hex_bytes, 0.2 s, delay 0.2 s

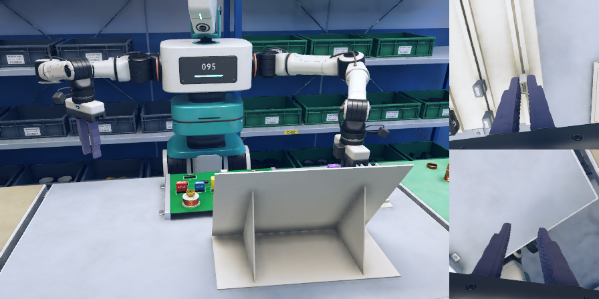R -418 465 1062, 0 100 0, -81 0 58, 40. L 357 559 965, 0 100 0, 14 0 -99, 12. Base. Camera 1423, 0 40 92, 100 0 0

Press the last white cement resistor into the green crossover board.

800800800800800800AF96FD772689800800800FFF800800800
